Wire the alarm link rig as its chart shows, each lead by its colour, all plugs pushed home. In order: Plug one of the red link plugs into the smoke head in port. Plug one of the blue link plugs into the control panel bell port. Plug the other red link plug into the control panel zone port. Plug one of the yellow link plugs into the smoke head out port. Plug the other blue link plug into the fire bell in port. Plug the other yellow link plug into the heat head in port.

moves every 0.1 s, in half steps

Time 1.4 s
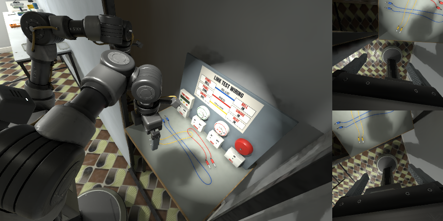C546 R495615329500600500546500411110e460558273 L462615411500600500546500411110e400560396

hold
R505500492 L496500493
R510504479 L486500483e477492501
R521508455 L475498464e455486500
R534510431 L459498443e438482504
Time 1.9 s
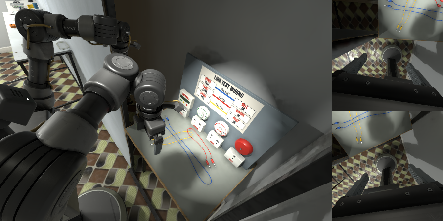C546 R498616323500600500546500411110e462558269 L459615407500600500546500411110e396558396

R543512411 L448498426e436486515
R547514403 L444498420e441492519
R547516406 L446498423e449496521
R550516411 L446500427e455498519
R541512426 L455500441
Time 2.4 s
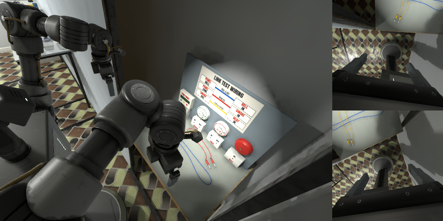C546 R510620301500600500546501411110e467559252 L446615388500600501546500411110e382556400

R528508447 L467500457
R516504469 L481500474
L491500489
hold
hold
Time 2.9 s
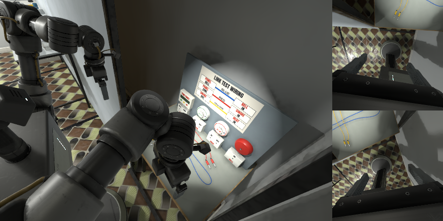C546 R512621295500600500546500411110e468559248 L443615384500600500546500411110e379556402

hold
B500500501
B501500506
B503500515
B506500526
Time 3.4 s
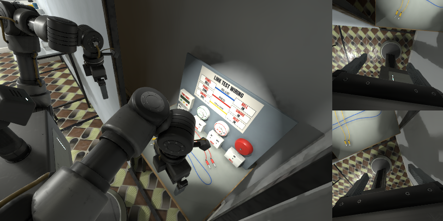C546 R513621297500600500548500412110e469559250 L441615384500600500548500412110e378556402

B508500536
R502500506 B510500545
B512501554
R499500503 L497500502 B514501562
B515501569
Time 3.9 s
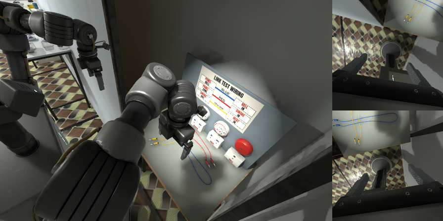C546 R517621327500600500564500423110e482559268 L430615398500600500564500423110e366556403

R498500504 B516501574
B517501579
B517501581
B518502584
B518502585
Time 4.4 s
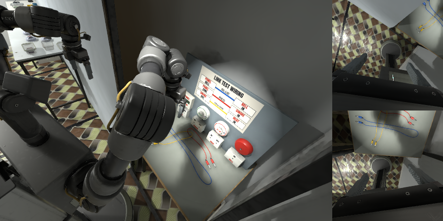C546 R512621370500600500584500445110e496559303 L408615413500600500584500445110e346556399

B518502582
B518502580
B517501578
B516501573
B515501567
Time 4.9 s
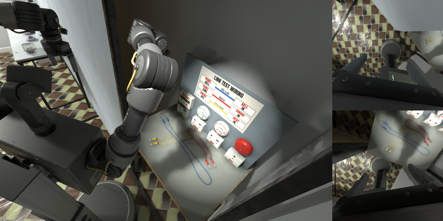C546 R497621409500600500595500470110e499559340 L385615421500600500595500470110e329556390

B513501560
B511501552
B509501543
R502500496 B507501533
L503500498 B505500523
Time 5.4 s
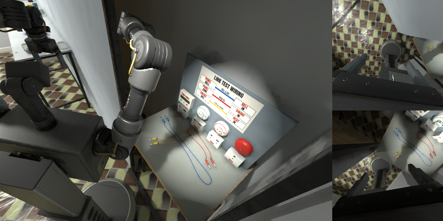C546 R482621428500600500599500486110e496559363 L370615422500600500599500486110e319556382

B503500512
R505498497
L503498498
hold
R499500498
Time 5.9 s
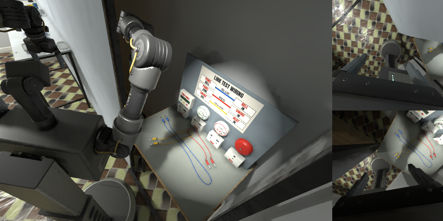C546 R482621429500600500599500487110e495559365 L370615422500600500599500487110e319556381

L498500501
hold
hold
hold
hold
R500496500 L500496500
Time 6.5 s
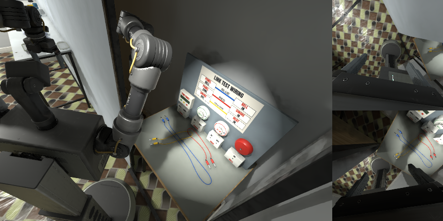C546 R482621429500600500599500487110e495559365 L370615422500600500599500487110e319556381

R500488500e500488500 L500488500e500488500
R500474500e502474499 L500474500e498474501
R499458498e502458499 L499460498e498458501
R499446498e494452499 L499448498e504450495
R499440498e487448499 L499440498e511448491
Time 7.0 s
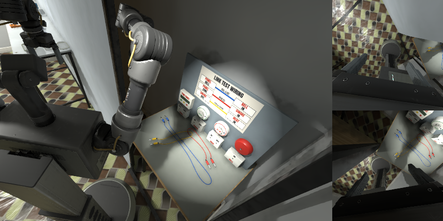C546 R482613429500600500599500487110e495552365 L369608422500600500599500487110e319549380

R500446500e490452499 L500444500e508450495
R500452500e497454499 L500452500e503454498
R501456502e503456501 L501456502e500454500
R501456502e503454501 L500456500e498454501
R500456500e503454501 L500456500e498454501
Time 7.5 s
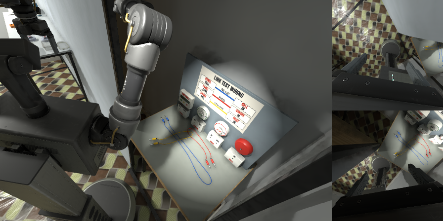C546 R482601429500600500599500487110e493541365 L370595422500600500599500487110e320538380

R499452498e500454500 L500452500e500454500
R499456498e502456499 L500456500e499456503
R500456500e502454499 L500456500e498456501
R502456499e502454499 L500456500e498454501
R500454500e503454501 L500456500e498454501
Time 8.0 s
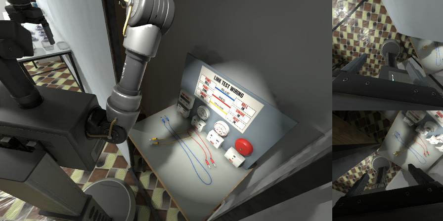C546 R482591429500600500599500487110e494529365 L370585422500600500599500487110e320526380

R500462500e510458501 L500462500e491458508
R500476500e513468501 L499476498e489468509
Le493486507
L500498500
hold
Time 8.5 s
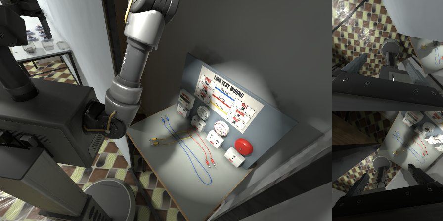C546 R482585429500600500599500487110e495523365 L369579422500600500599500487110e318520381

hold
hold
R505516497502490499460
R510538494503480501460
R521572489503460501460e587536502
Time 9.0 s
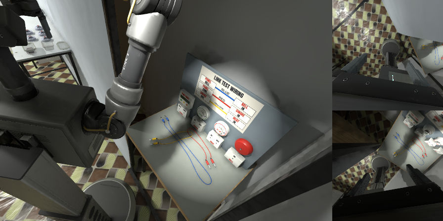C546 R482587429501600500600500491100e499524365 L369579422500600500599500487110e319520381

R532602484504444502460e609554504
R544624479504432502460e624574511
R552638474504424502462e624586511
R556638469503420501500e617598513
R558634465502420499500
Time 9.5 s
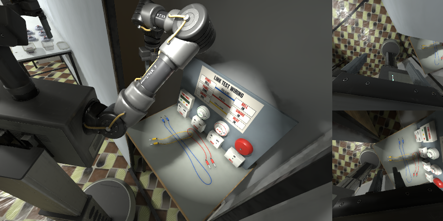C546 R493618423498600503588500548026e527542367 L370579422500600500599500487110e318520381

R562632460500420500500
R566630458500422500500
R571626455501422502500e581608479
R577626453501420502500
R583622452501420502500
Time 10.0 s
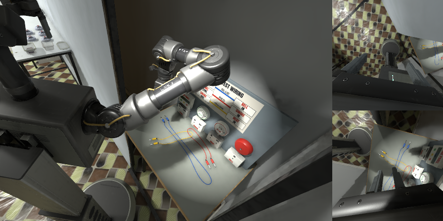C546 R507646414496600502545500589026e548567363 L369579422500600500599500487110e318520381

R586620452500418500500
R586614449500420500500
R588612448501420502500e541618438
R590610447501420502500e536620430
R596608446501420502500e522610434
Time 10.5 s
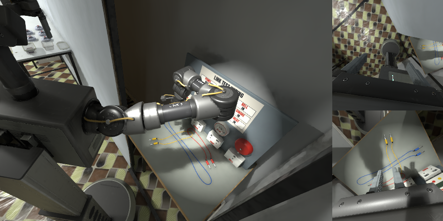C546 R531678401493600498471500596026e560595349 L369579422500600500599500487110e318520381

R599606444498420501500e516586440
R603604441497420502500e506560454
R604600443492420505500e502536477
R605598442487420509500e500524507 Le500498500
R609592440479420511500
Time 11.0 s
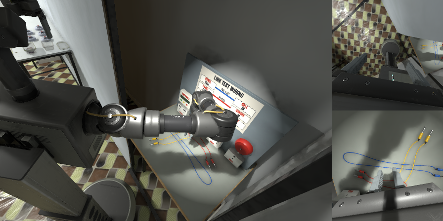C546 R555703386492599488418500557026e561610341 L370579422500600500599500487110e319521381

R614594437470418512500
R619594438463420509500
R613582447463428505500e476558615
R603570453468440502500e472572594
R588560460474454500500e469578574
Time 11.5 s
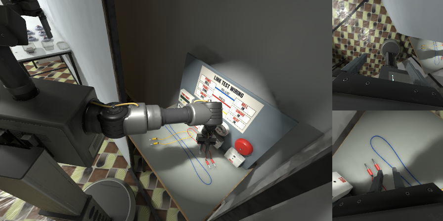C546 R582725371501590457400500498026e557620363 L370579423500600500599500487110e318520381

R565542475483470499500e471566552
R541528486492484498500
R518512498
R507504503499498498500
hold
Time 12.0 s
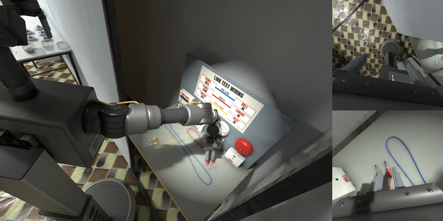C546 R592731367507587451401500484026e553629371 L370579422500600500599500487110e318520381

hold
hold
hold
R500518500
R499536498
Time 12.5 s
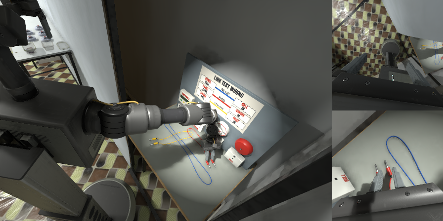C546 R592733367508586450401500484026e553631372 L370579422500600500599500487110e319520381

R499550498
R499550498
R499544498
R500530500
R500514500
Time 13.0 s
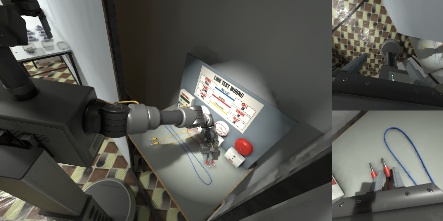C546 R592743367508586450401500484026e547641376 L370579423500600500599500487110e319520381

R500504500502498499500
hold
R500500500500500500473
hold
hold
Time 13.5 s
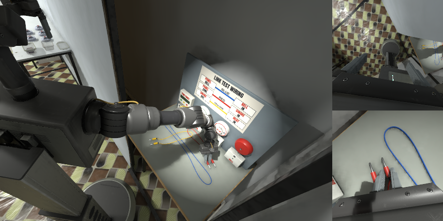C546 R592743367508586450401500484017e547642376 L370579422500600500599500487110e319520381

hold
hold
hold
R499490498
R497478499
R496456500503504501500
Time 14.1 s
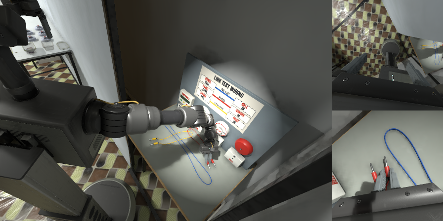C546 R592742366508586450401500484013e549640375 L370579422500600500599500487110e319520381

R488440503504510500500
R469436508512528500500
R449446516519546500500
R437462528526570495500
R438476540530586491500
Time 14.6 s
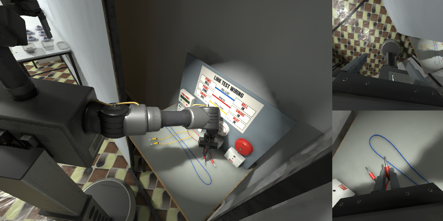C546 R583729370497592460401502512013e557625362 L370579422500600500599500487110e319520381

R448486552532598487500
R458490558530602483500
R467490559525602484500
R467492559522604486500
R467494557515604490500
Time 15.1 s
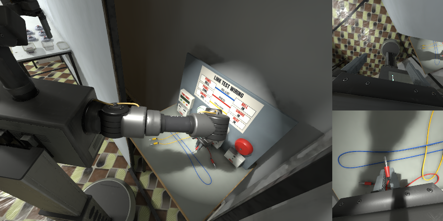C546 R572726385489599492452502587013e561619346 L370579422500600500599500487110e319520381

R465494556510606494500
R466496555503604498500
R467496552500606500500
R465498553500606500500
R465500553500606500500
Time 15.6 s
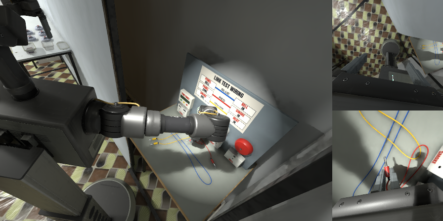C546 R564725398490599504538500593013e561620346 L370579423500600500599500487110e319520381

R464502552500606500500
R466502550501606502500
R467504552503606501500
R470506553507604500500e496510524
R471510554516604499500
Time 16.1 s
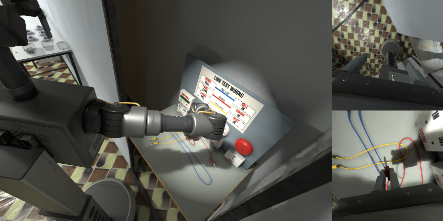C546 R556726411498599513596498529013e560623350 L370579422500600500599500487110e319520381

R476510558525604498500
R477512557529602498500
R485512557533598496500
R501514557532592494500
R521514558530582491500
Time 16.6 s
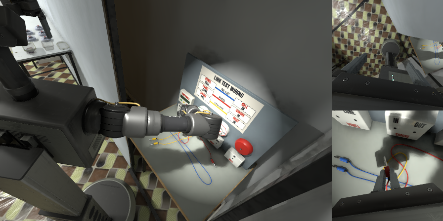C546 R554729425520593531586498448013e558629354 L370579422500600500599500487110e319520381

R546514556523566488500
R560516552517554486500
R554512539512538490500e484520539
R538508526507524493500
R522502512504512495500
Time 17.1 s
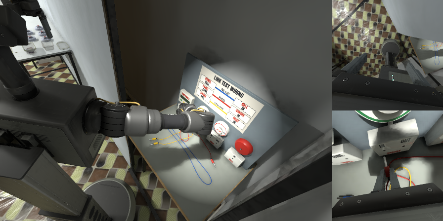C546 R565733435539587530562500421013e554635363 L370579423500600500599500487110e319520381

hold
R502498499
hold
hold
R505500504
R510500508
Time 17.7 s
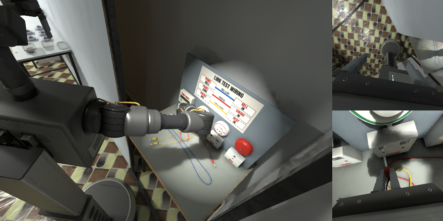C546 R565733435540587530561500421013e554636364 L370579422500600500599500487110e318520381

R515500512
R518498513
R522498516
R525500520
R530500524
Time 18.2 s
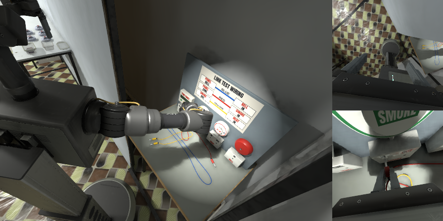C546 R570733439539587530561500421013e553636366 L370579422500600500599500487110e319520381

R530498524
R530498524
R528498522
R527498520
hold
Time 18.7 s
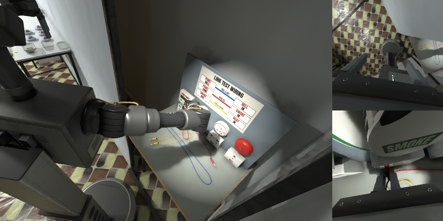C546 R574733442539587529562499421013e552637369 L369579422500600500599500487110e318520381

hold
hold
R507498503
R499496498
R498496497
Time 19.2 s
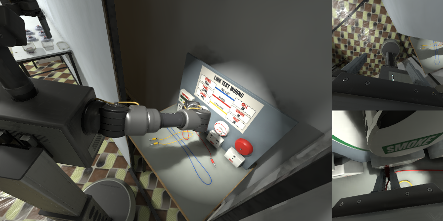C546 R574733442539587530561500421013e552637369 L369579422500600500599500487110e318520381

hold
hold
hold
hold
R497496499500500500513
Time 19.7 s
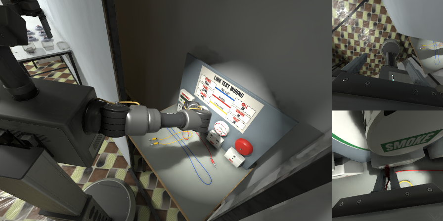C546 R574733442540587530561500421013e552637368 L370579423500600500599500487110e319520381

hold
hold
hold
R497496499
R495490496
